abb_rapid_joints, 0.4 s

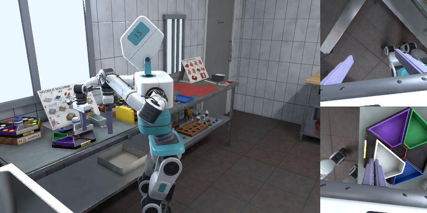R joints 92 14 -89 84 -89 92 31, 479 -25 958, 0 0 -100, 62 -78 0, 3. L joints 124 76 -91 126 117 -111 55, 300 320 1106, 0 0 -100, 0 -100 0, 128. Torso joints 373. Base. Camera 250 1572 1626, -15 -93 -32, -99 16 0
T_ROB_R: MoveAbsJ [91.6,14.2,-88.6,83.7,-88.8,92.2,31.2], vmax, fine, tool0;
T_ROB_R: g_MoveTo 2.9;
T_ROB_L: MoveAbsJ [124.4,76.1,-90.7,126.4,117.2,-110.7,55.3], vmax, fine, tool0;
T_ROB_L: g_MoveTo 128.0;
Set_torso [372.9];
Set_base [0.0,0.0,0.0];

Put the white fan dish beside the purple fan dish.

T_ROB_R: MoveAbsJ [89.7,8.7,-89.7,79.7,-90.5,90.1,30.5], vmax, fine, tool0;
T_ROB_R: g_MoveTo 3.4;
T_ROB_L: MoveAbsJ [124.4,76.2,-90.7,126.4,117.2,-110.7,55.2], vmax, fine, tool0;
Set_base [-0.2,0.0,0.0];
